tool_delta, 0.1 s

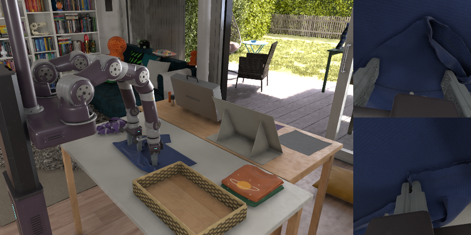R -118 784 1298, 0 100 0, 26 0 -96, 2. L -246 786 1490, -1 100 -1, 63 0 -78, 94. Base. Camera 1602, 0 38 93, 100 0 0

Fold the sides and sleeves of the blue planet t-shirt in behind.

R500503497500500503501 L500500504500500500501 B500500500
